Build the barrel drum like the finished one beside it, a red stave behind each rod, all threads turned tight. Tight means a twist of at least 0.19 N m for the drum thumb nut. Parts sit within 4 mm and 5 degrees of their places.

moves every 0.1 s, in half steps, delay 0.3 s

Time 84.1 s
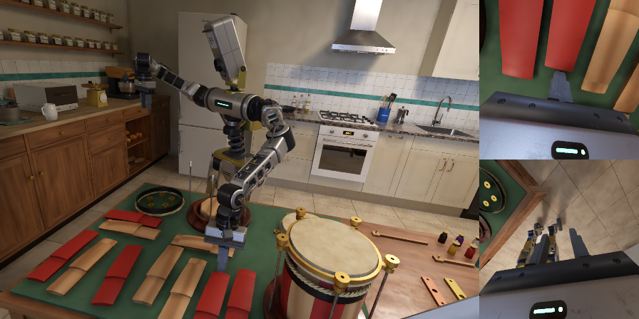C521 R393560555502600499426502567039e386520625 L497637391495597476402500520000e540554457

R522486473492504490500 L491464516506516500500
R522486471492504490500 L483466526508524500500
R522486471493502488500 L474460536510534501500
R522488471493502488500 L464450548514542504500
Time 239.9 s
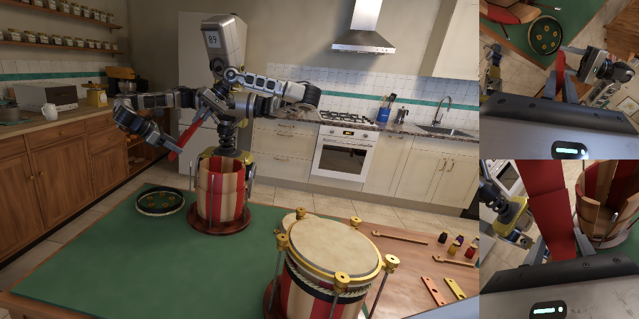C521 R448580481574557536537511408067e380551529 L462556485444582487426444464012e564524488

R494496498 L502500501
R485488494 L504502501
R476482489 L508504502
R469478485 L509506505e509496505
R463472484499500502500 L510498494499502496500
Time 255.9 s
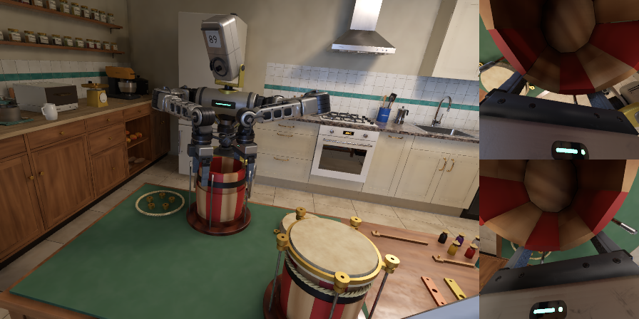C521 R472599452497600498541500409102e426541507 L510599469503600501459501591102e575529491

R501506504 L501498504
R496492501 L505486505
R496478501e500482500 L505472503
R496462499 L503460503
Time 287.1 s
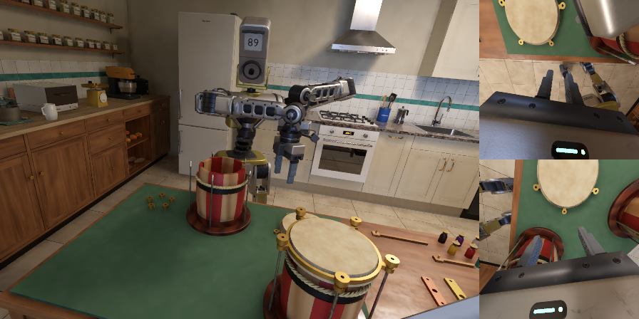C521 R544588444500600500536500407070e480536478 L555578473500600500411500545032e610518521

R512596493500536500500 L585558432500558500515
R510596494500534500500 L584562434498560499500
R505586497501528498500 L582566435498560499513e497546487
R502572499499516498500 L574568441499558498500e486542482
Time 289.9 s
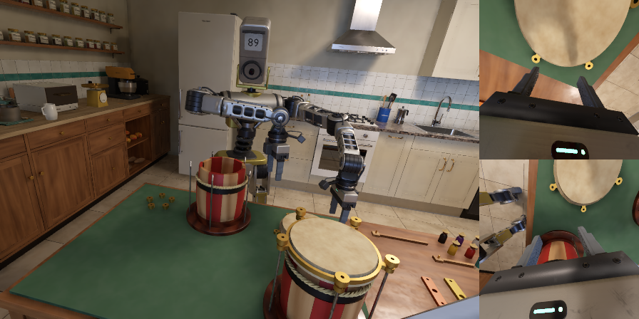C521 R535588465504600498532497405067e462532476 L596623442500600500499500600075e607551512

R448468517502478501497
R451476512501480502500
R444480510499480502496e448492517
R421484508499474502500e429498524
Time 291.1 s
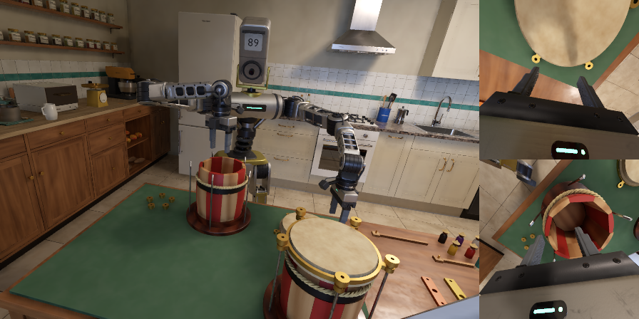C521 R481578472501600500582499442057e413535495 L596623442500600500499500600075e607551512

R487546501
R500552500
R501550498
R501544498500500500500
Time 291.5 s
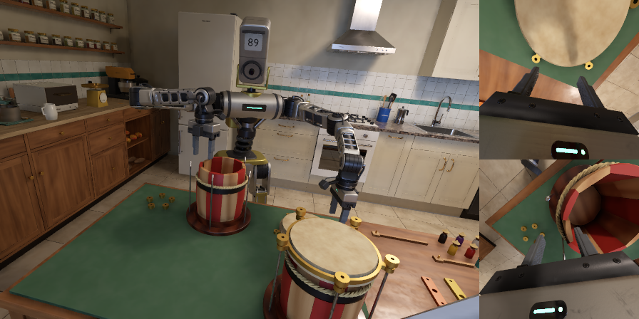C521 R472586472500600500586500449057e406540501 L596623442500600500499500600075e607551512

R500538500
R499528502
R500518500500500500460
R500508500500500500460
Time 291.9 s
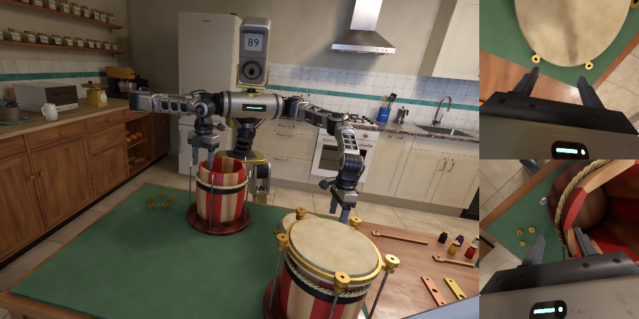C521 R472596471500600500586500449057e406543501 L596623442500600500499500600075e607551512

R500502500500500500460
R500502500500500500477
hold
hold
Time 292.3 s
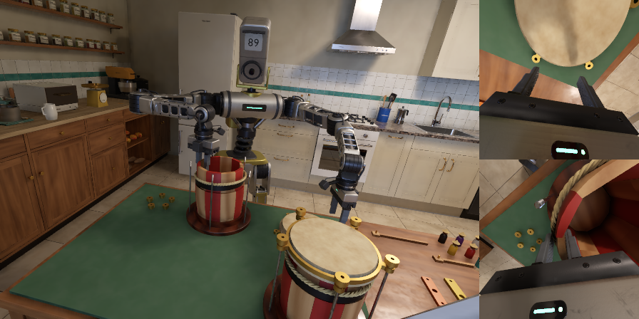C521 R472598471500600500586500449021e406544501 L596623442500600500499500600075e607551512

hold
hold
R498502501
hold
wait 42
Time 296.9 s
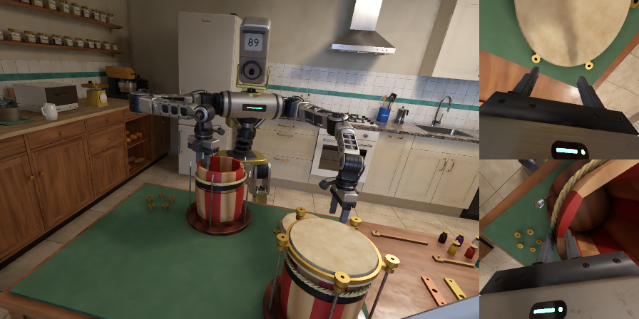C521 R472598471500600500586499449021e406544501 L596623442500600500499500600075e607551512

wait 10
R500502500
R502502499501500502509
hold
R501502498500500500522
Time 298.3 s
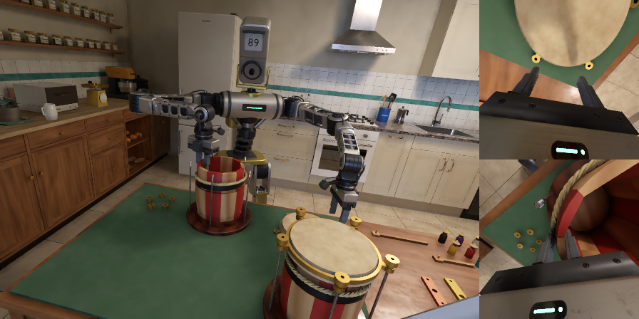C521 R472598471501600500586499449021e406544501 L596623442500600500499500600075e607551512

hold
R500500500
hold
hold
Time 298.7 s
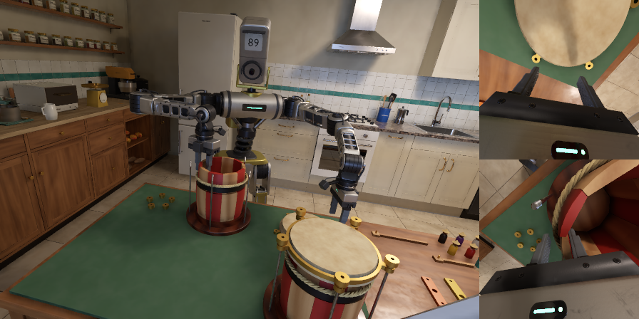C521 R472598471500600500586500449043e407544501 L596623442500600500499500600075e607551512

hold
hold
L476482504500504500500
L451464505500508500497
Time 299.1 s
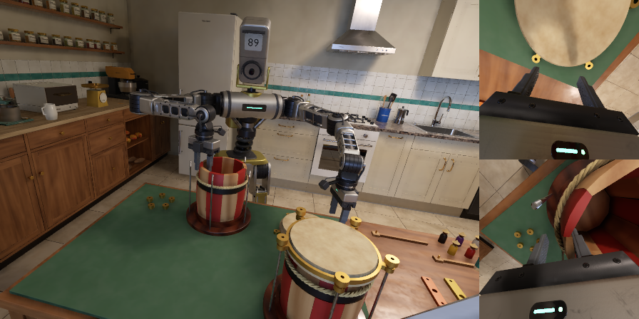C521 R472598471500600500586500449043e407544501 L596623442500600500499500600075e607551512

L431450508500508500500
L425444511500510500500
L423442510500510500500
L421442510502510501496e472464488
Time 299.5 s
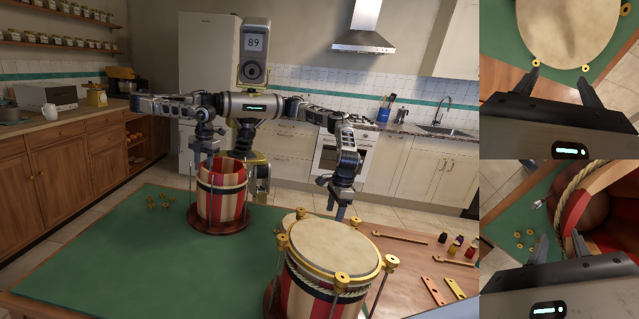C521 R472598471500600500586500449043e407544501 L589618443500600500503500600072e607547512

L421442510502512501500e468460489
R498500499500500500486 L420442512500512500500
R498500501 L420442512500510500500
R495500503500500500471 L423442510500510500496
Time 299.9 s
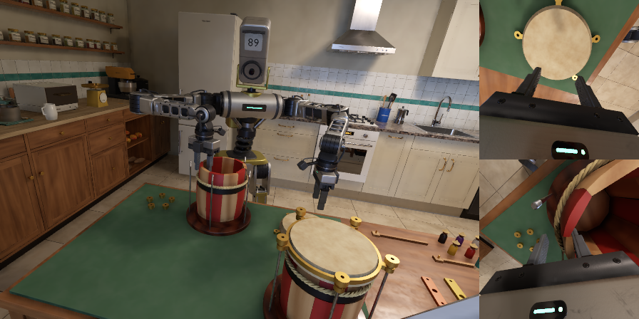C521 R472598471500600500586500449043e407544501 L573606445500600500510500599068e602539509

R495500503 L421446510500512500500
L418448511500512500500
L414454512502510501500
L414460512502510501496e439478494
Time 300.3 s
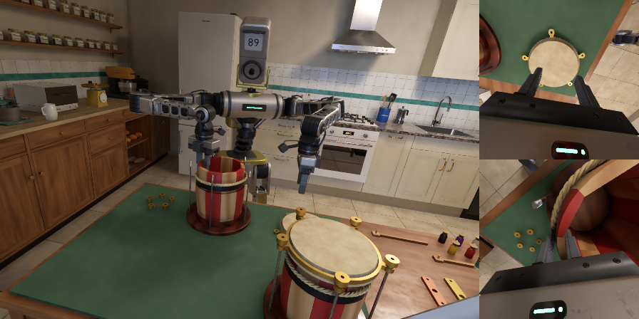C521 R472598471500600500586500449021e406544501 L556593447500600500519500598064e594533507

L414468512500512500500
L414474510500512500500
L414480510499512502500
L414484512500512500496
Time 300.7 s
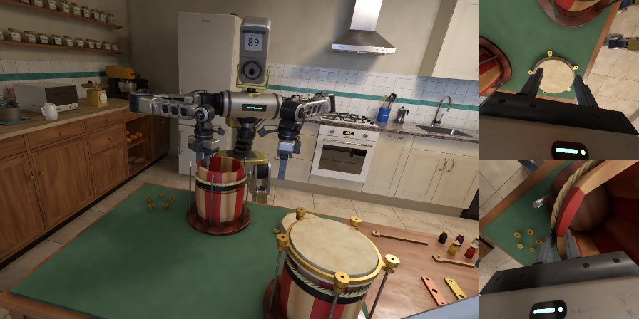C521 R472598471500600500586499449021e406544501 L538584449500600500527500596060e581529505

L418490511500512500500
L427500509500510500500
L455524506e462510504
L481546503498502501500
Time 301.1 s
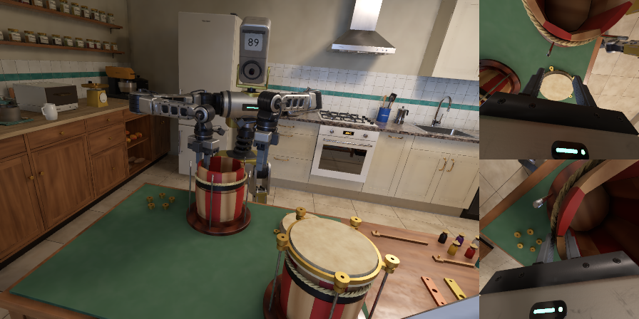C521 R472598471500600500586499449021e406544501 L519580451500600500535500594056e565529504

L496554501
L500552500500502500500
L500540500
L498526499500500500500
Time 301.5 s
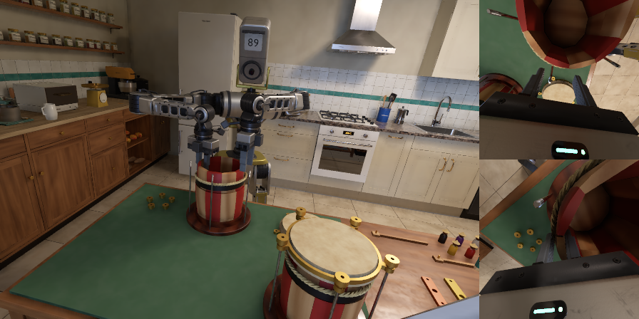C521 R472598471501600500586499449021e406544501 L511586452500600500539500592056e561533504

L500518500
R497500503 L499520502
L499522502
L498516499
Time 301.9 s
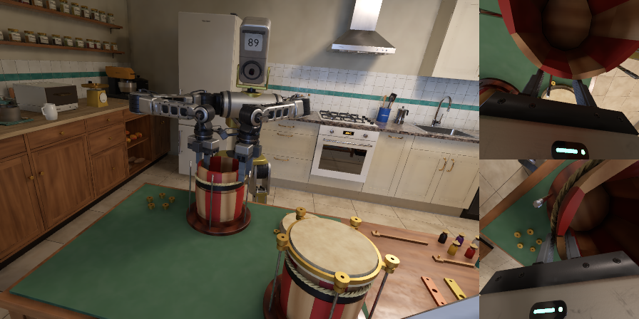C521 R472598471500600500586500449021e406544501 L511593451500600499539501592056e562536504

L498516499
L498516501
L499516502
hold
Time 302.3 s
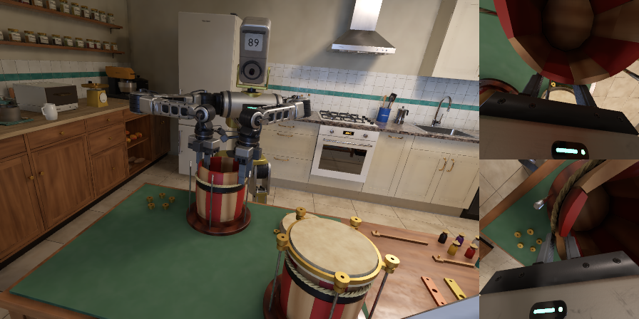C521 R472598471500600500586500449021e406544501 L511595451500600499539501592055e562537503

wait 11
L499506502
L501498502
R499500502 L501488502
R500500500500498500509e505492497 L499478502
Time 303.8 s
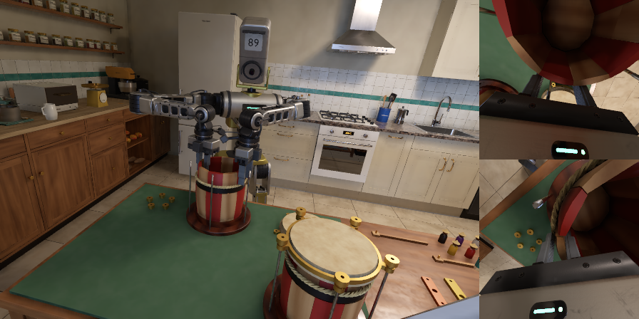C521 R472598471500600500586500449021e406544501 L511596451500600500539500592055e561538503

R502500499 L499470502
R502500499500500500523 L500472500
L501484498
L500494500
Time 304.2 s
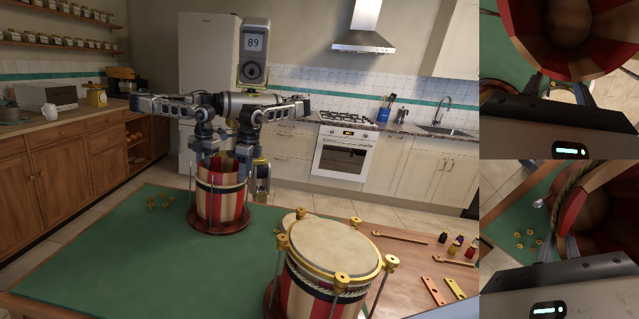C521 R472598471500600500586500450021e406543501 L511592452500600500539500592056e562536504

hold
hold
hold
R499472502 L500474500e493482502
R499442502 L500450500e492470506
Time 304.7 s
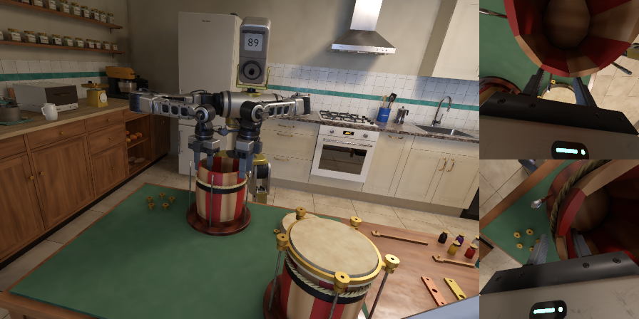C521 R472598471500600500586500449044e406543501 L511589452500600500539500592056e562535504

R500424500 L504446499500498500500e496474507
R502422499 L511460499e503480505
R515424490506508502500 L526474497500496500500
R529430483510516501500 L545488494500492500500
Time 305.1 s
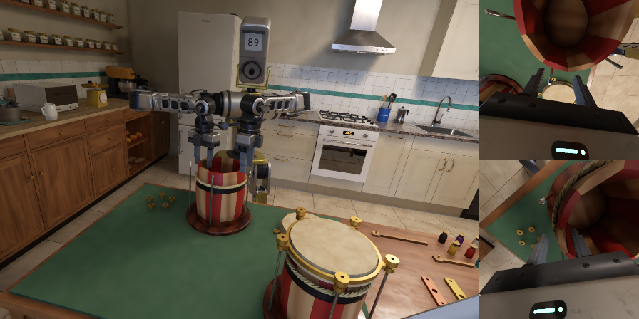C521 R472588471500600500586499449044e407540501 L512581452500600500538500592056e561530505

R543446480511518499500 L569500490500488500500
R546462481508518500503 L586508488500486500505
R544476483508518500500 L597516487500488500500
R548486482506520500507 L601524486500488500508e579504505
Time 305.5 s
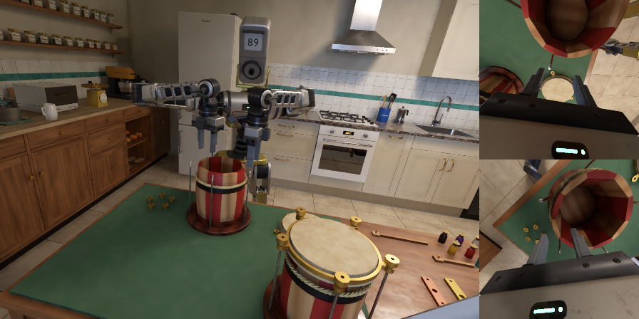C521 R478573468501600505581502442044e413534495 L521578451500600500533500594056e569528505

R566494478506526502500 L603532486500488500500e575506508
R587504476507532504507 L601536486502488501503e569512512
R602520474505536503500 L601540486502488501500
R605536470503538503506e591494460 L601544486500488500503
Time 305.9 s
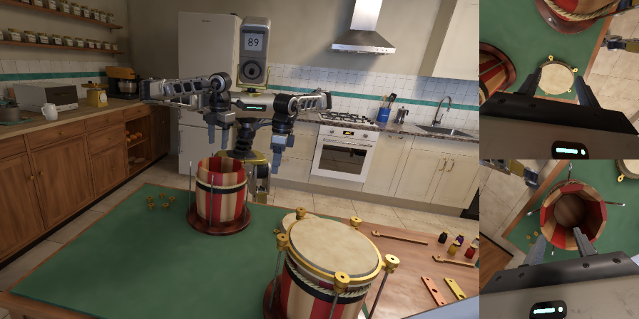C521 R489570465501599510571506430054e424531488 L542583448500600499525501597065e586529506

R599550471499536504500 L597548487500488500500
R593558471497534503505 L594550488501490498504
R587566470495532503500 L592554488501490498500
R581570468495530503504 L590556487500488500500
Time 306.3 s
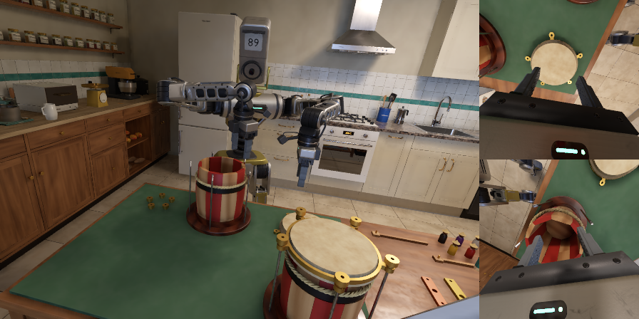C521 R511576459501599513550511414067e444530479 L563592446499600500516500599071e599534509

R576578464493530502500 L588560488500488500500e528528512
R574584462491532504500 L582562489498488499500
R569590459491530504500e585540498 L567556491498490499500
R563592457489528501500e582540503 L552550493500492500500
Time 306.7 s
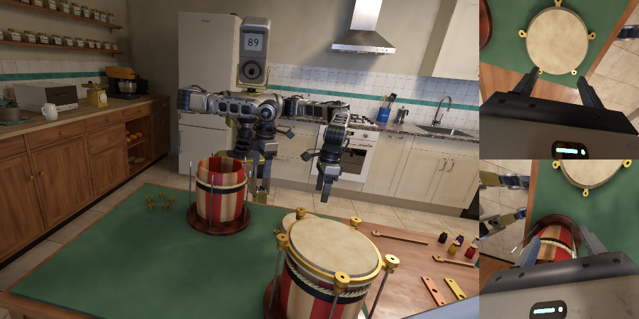C521 R529591453501600510528509405076e462536476 L583604444500600500508500600075e606541511

R553590458489526501500 L536540495501494498500
R543586464489524501500 L522534496501496498500
R525576476494514500500 L509538496500496500500
R509564488496506499500 L502544499
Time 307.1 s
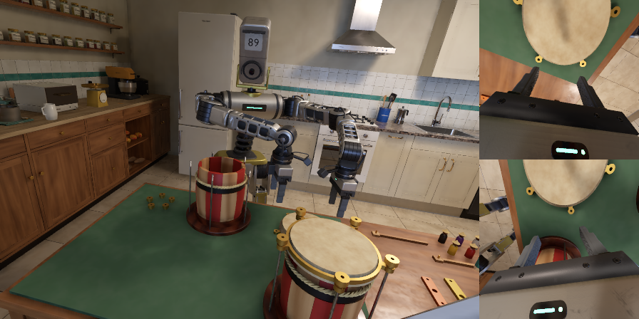C521 R543610445500600503507503400076e480545477 L595615442500600500501500600075e608547512

R500538494 L500532500
hold
R500500500
hold
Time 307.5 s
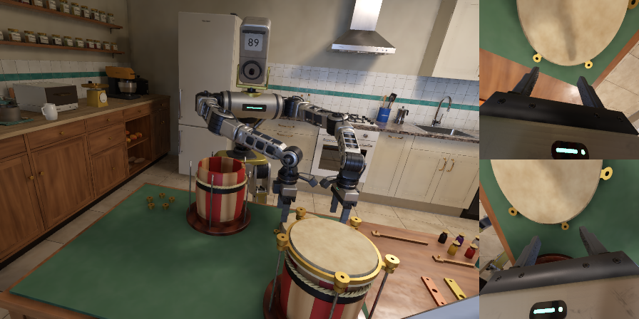C521 R546623442500600500500500400076e486553479 L596623442500600500500500600075e606552512

hold
hold
R500518500 L500518500
R502536501 L498536499
R504544501 L498544501
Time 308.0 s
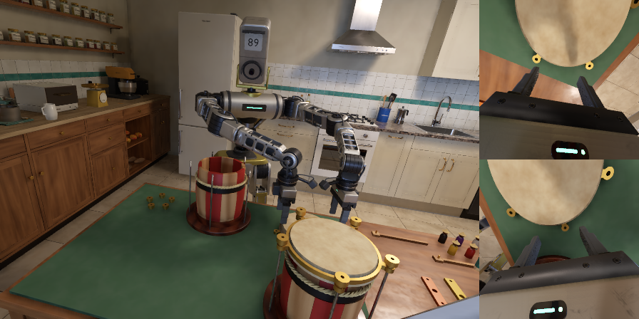C521 R547623442500600500500500400076e486553479 L596623442500600500500500600075e606552512

R504538499 L498536499
R506532500 L498532501
R506528502 L494526498
R502516501 L496516501
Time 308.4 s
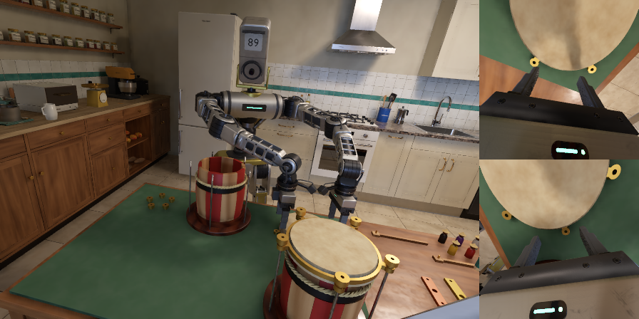C521 R547630442500600500500500400076e489558480 L596630442500600500500500600075e604556511

hold
L502500501
R502500501500500500484 L500500500500500500485
hold
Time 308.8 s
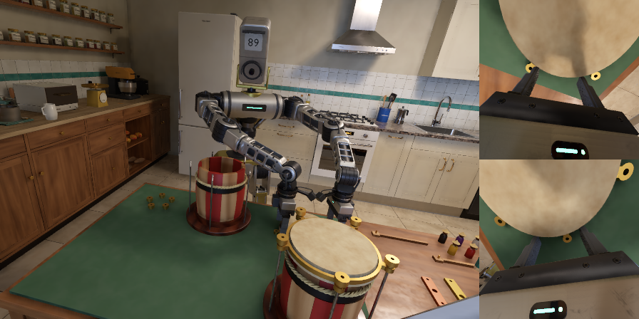C521 R548634442500600500500500400076e490560482 L595634442500600500500500600075e603558511

R500500500 L500500500
hold
L498500499
R506500500 L494500500
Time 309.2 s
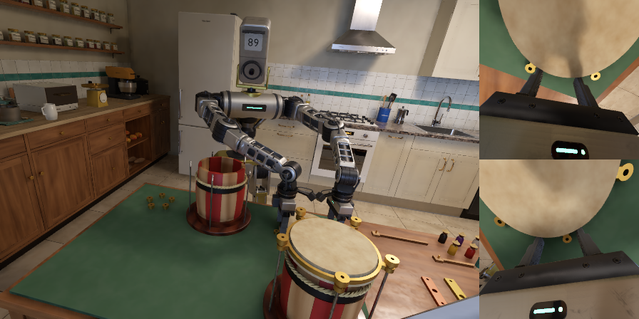C521 R548634442500600500500500400060e491560482 L595634442500600500500500600060e603558511

R513498499 L490500499
R514496502 L488498499
R512490503 L485492500
R512472503 L485472500499500502500
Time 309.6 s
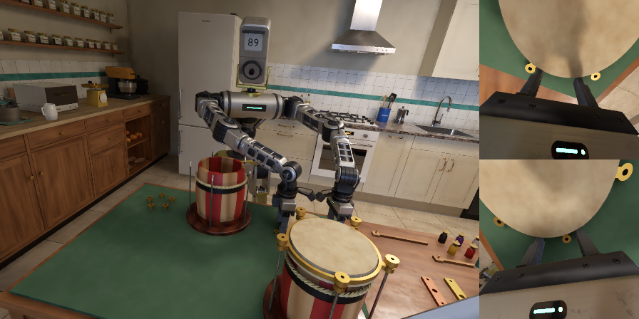C521 R548634442499600500500500400060e492561482 L595634442501600500500500600060e603558511

R510452503e490466491 L485452500e512466501
R503438505 L479438503e514456502
R494430507 L470432504
R485418508501498496500 L461420508499498504500
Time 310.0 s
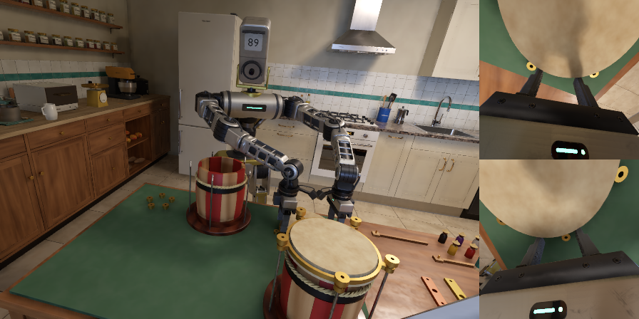C521 R548629442499600500500500400060e491557481 L595629442502600500499500600060e605555511

R479406509 L454408510
R475398510501498496500 L449400511499498504500
R472398511501498496500e454438494 L447398511501498504500e496444501
R472398511501496496500 L447400511501498504500e491440504
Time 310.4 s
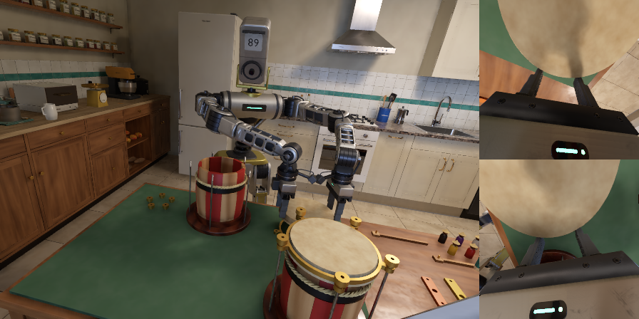C521 R543613443498600500502500400060e482547477 L590613444502600500498500600060e608545512

R470400513 L445400512499498504500
R463406515 L436406516499496504500
R452412516501496496500 L427412518
R439426519 L414426520501498504500
